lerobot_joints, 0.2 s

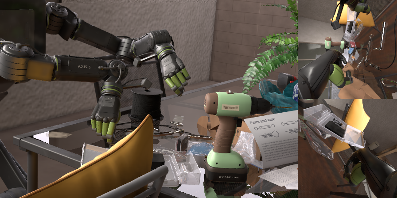R joints 74 -2 -89 62 41 -106 120, 549 -24 4, 4 -4 -100, 51 -86 6, 0, tips 17 36 106, 19 53 108, 7 44 64, -10 42 57, -21 41 52. L joints 55 47 -46 94 59 -56 -38, 610 250 119, 56 24 -80, -47 88 -6, 13, tips 17 -27 106, 17 -67 107, 7 -43 74, -10 -40 66, -21 -40 59. Torso joints 267. Camera 1435 -1062 481, -57 78 -24, 80 60 7
{"right_j1.pos": 74.2, "right_j2.pos": -1.6, "right_j3.pos": -88.7, "right_j4.pos": 62.4, "right_j5.pos": 41.5, "right_j6.pos": -106.0, "right_j7.pos": 120.4, "right_grip.pos": 0, "right_thumb_x.pos": 17.3, "right_thumb_y.pos": 36.0, "right_thumb_z.pos": 106.1, "right_index_x.pos": 18.9, "right_index_y.pos": 53.1, "right_index_z.pos": 107.9, "right_middle_x.pos": 6.7, "right_middle_y.pos": 44.0, "right_middle_z.pos": 63.6, "right_ring_x.pos": -9.7, "right_ring_y.pos": 42.0, "right_ring_z.pos": 56.7, "right_little_x.pos": -21.4, "right_little_y.pos": 41.3, "right_little_z.pos": 51.7, "left_j1.pos": 55.3, "left_j2.pos": 47.2, "left_j3.pos": -45.5, "left_j4.pos": 94.0, "left_j5.pos": 59.0, "left_j6.pos": -56.0, "left_j7.pos": -38.4, "left_grip.pos": 14, "left_thumb_x.pos": 17.1, "left_thumb_y.pos": -27.2, "left_thumb_z.pos": 106.2, "left_index_x.pos": 17.2, "left_index_y.pos": -67.3, "left_index_z.pos": 107.4, "left_middle_x.pos": 6.5, "left_middle_y.pos": -43.3, "left_middle_z.pos": 73.9, "left_ring_x.pos": -10.1, "left_ring_y.pos": -40.0, "left_ring_z.pos": 66.0, "left_little_x.pos": -21.3, "left_little_y.pos": -39.6, "left_little_z.pos": 59.0, "t1.pos": 266.7}

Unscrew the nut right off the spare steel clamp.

{"right_j1.pos": 75.6, "right_j2.pos": 6.7, "right_j3.pos": -92.4, "right_j4.pos": 76.2, "right_j5.pos": 39.9, "right_j6.pos": -96.1, "right_j7.pos": 109.0, "right_grip.pos": 0, "right_thumb_x.pos": 17.7, "right_thumb_y.pos": 42.8, "right_thumb_z.pos": 103.0, "right_index_x.pos": 19.9, "right_index_y.pos": 47.2, "right_index_z.pos": 104.8, "right_middle_x.pos": 6.7, "right_middle_y.pos": 44.0, "right_middle_z.pos": 63.2, "right_ring_x.pos": -9.8, "right_ring_y.pos": 42.3, "right_ring_z.pos": 56.2, "right_little_x.pos": -21.0, "right_little_y.pos": 41.5, "right_little_z.pos": 51.4, "left_j1.pos": 55.3, "left_j2.pos": 47.2, "left_j3.pos": -45.5, "left_j4.pos": 94.0, "left_j5.pos": 59.0, "left_j6.pos": -56.0, "left_j7.pos": -38.4, "left_grip.pos": 14, "left_thumb_x.pos": 17.1, "left_thumb_y.pos": -26.6, "left_thumb_z.pos": 106.1, "left_index_x.pos": 17.3, "left_index_y.pos": -67.9, "left_index_z.pos": 107.6, "left_middle_x.pos": 6.6, "left_middle_y.pos": -43.6, "left_middle_z.pos": 73.3, "left_ring_x.pos": -10.2, "left_ring_y.pos": -40.6, "left_ring_z.pos": 65.4, "left_little_x.pos": -21.7, "left_little_y.pos": -39.6, "left_little_z.pos": 58.3, "t1.pos": 266.4}
